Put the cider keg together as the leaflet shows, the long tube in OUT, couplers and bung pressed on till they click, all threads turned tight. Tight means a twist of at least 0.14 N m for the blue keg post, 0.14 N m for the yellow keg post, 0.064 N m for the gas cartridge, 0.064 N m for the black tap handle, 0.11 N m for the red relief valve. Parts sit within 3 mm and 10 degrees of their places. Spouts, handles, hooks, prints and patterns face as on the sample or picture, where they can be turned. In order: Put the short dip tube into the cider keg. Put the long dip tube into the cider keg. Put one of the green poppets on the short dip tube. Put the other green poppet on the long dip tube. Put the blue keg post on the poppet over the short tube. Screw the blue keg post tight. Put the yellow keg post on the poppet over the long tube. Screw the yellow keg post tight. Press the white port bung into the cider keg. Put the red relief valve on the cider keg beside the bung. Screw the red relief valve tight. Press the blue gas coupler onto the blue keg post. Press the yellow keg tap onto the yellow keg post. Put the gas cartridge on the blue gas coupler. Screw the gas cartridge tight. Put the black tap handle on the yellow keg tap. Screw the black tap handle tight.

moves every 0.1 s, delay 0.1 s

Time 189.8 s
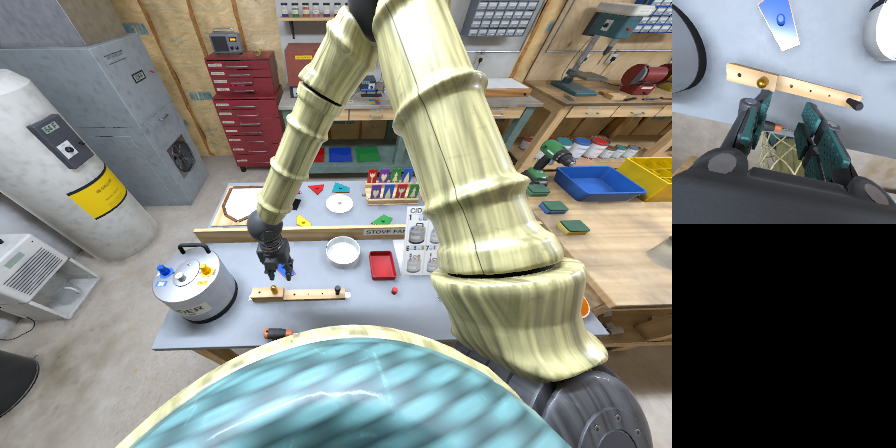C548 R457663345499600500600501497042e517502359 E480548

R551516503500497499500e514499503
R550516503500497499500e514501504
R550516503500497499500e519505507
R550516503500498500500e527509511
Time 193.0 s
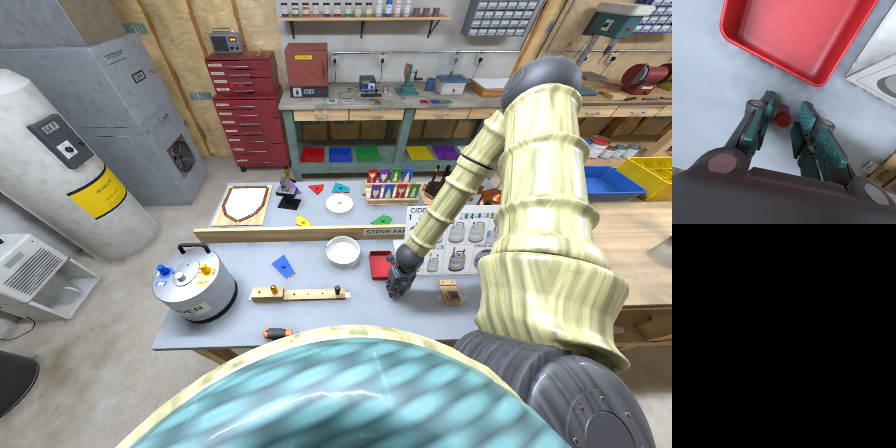C547 R557708351500600500599500517021e596538371 E480548

hold
hold
R499501500500500500496
hold
R500501500
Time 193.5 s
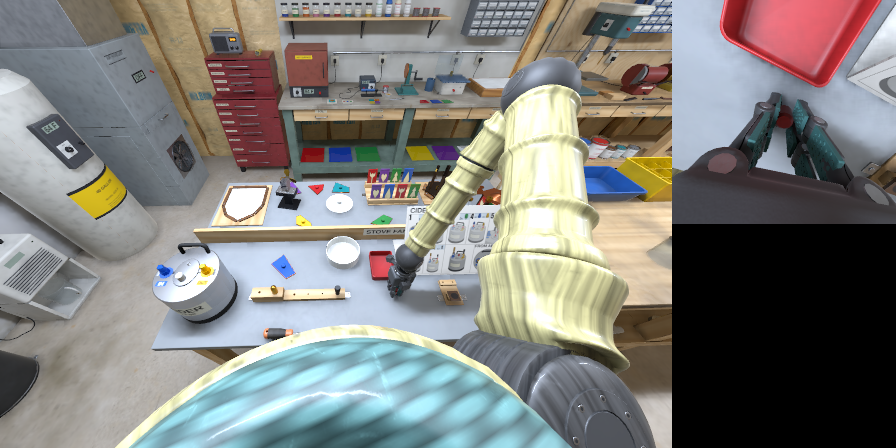C547 R557708351500600500599500517018e596538371 E480548

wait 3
Re516507495
Re525509492
Re526510491
Re524510491
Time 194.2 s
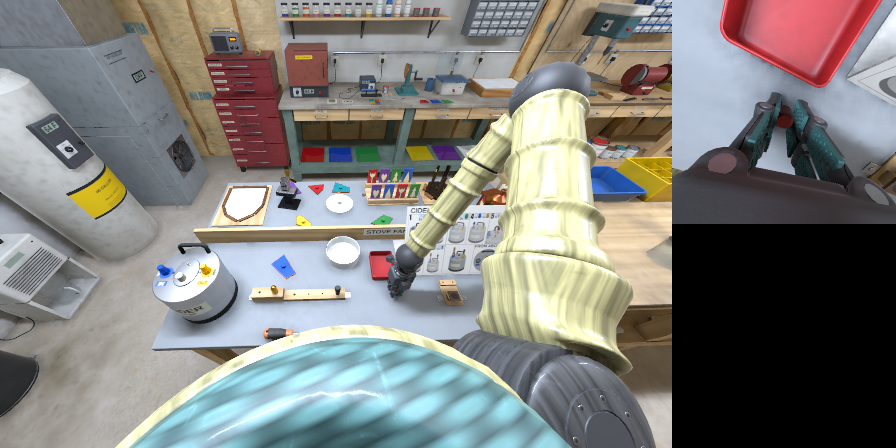C547 R557708351500600500599500517018e602540369 E480548

Re524511491
R499498500500499500500e523508490
R498487500500495500500e508491493
R494475499500491500500e488471498
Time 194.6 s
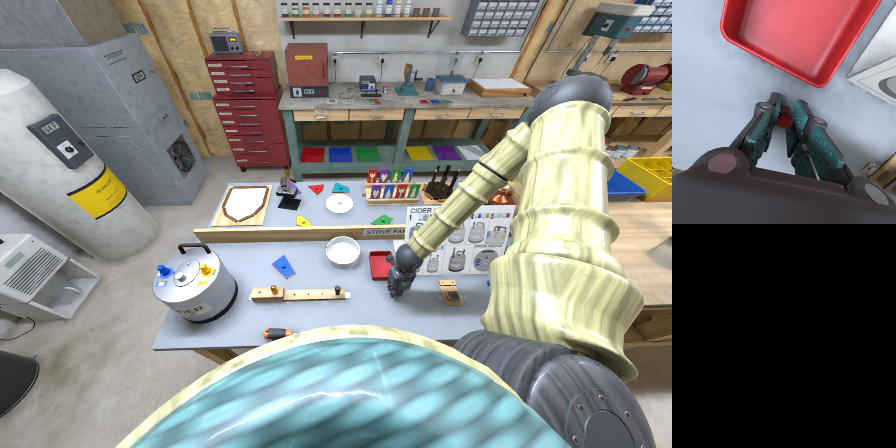C547 R557708351500600500598500518018e612544365 E480548

R479470499500486500500e466465506
R464472499500483499500e449467513
R455477499500481499500e439472516
R452481499500481500500e435476515
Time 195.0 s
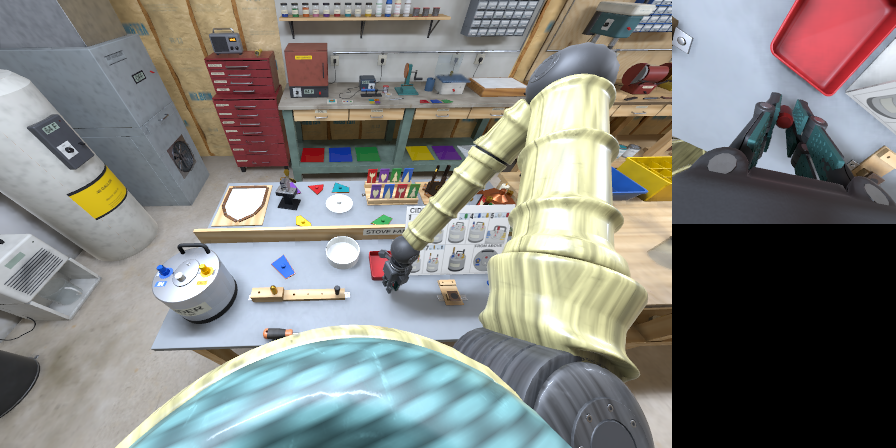C547 R549697351500600500593500536018e599530367 E480548

R452483500500481500500e433477511
R451484500500481501500e431476506
R450483499500481501500e429475500
R450482499500481500500
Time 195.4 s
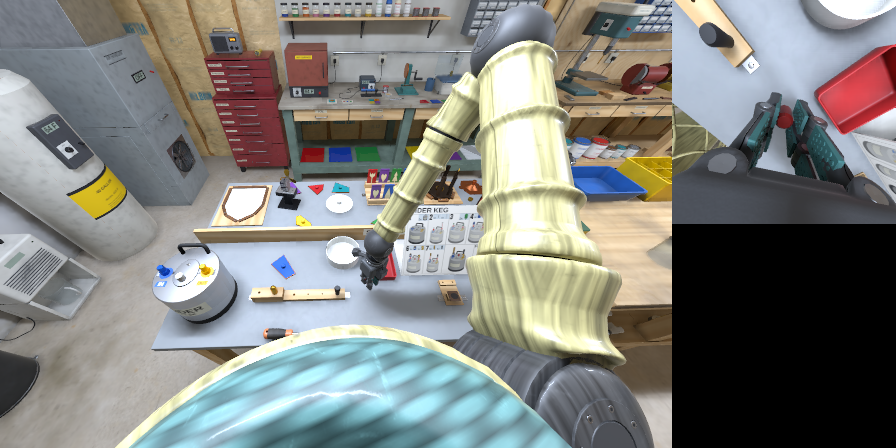C548 R528689351500600500578500562018e569520372 E480548

R450483499500481500500
R451483500500482500500e439477485
R453483500500482500500e457482486
R454484500499482501500e456482482
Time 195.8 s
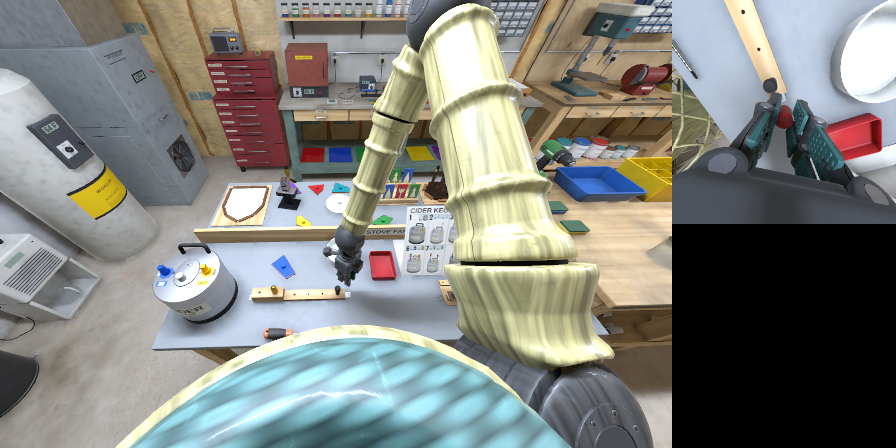C547 R504681351501600500554499584018e534507366 E480548

R453484500499482501500e453481478
R451483500500481500500e460484479
R450482500501481500500e481491489
R452483500500481501500
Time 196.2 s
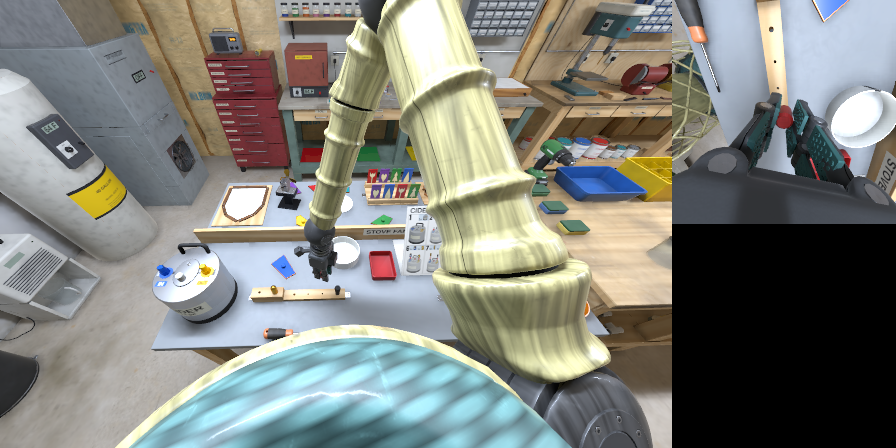C547 R485674351501600500532500595018e518501359 E480548

R453484501500481501500
R452484501500481501500e505509507
R451483500500481500500e504511509
R452483500500481500500e500511507
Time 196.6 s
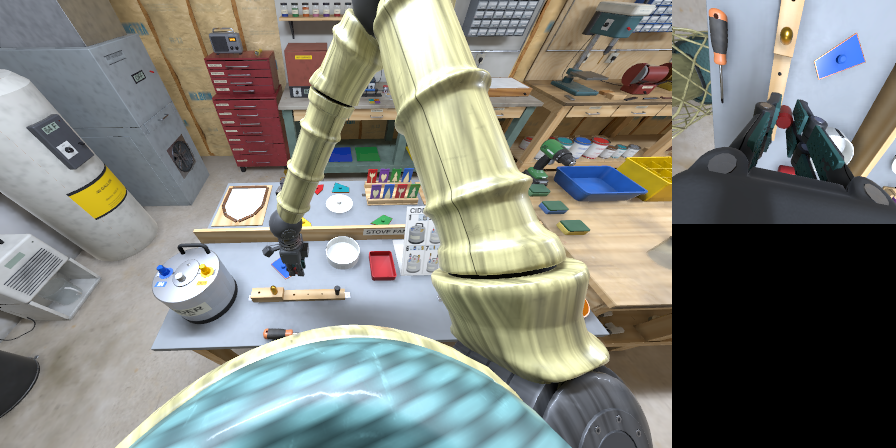C548 R463667351500600500503500600018e518502359 E480548

R452483499500481501500e494511505
R452484500500482501500e491512505
R452483501500482500500e488512504
R451484500500481500500e486514504
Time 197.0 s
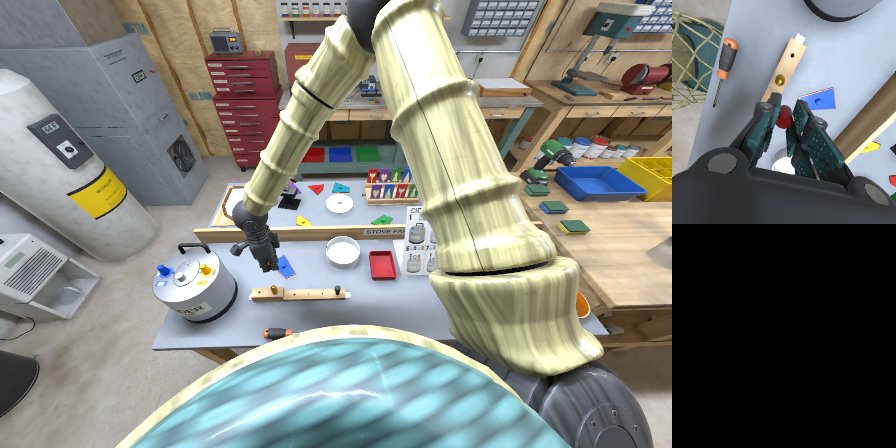C547 R442659351500600500475500597018e516507362 E480548

R451483500500481501500e485513503
R452484499500481501500e483513502
R452484500500481501500e480514500
R451484500500481500500e478515499
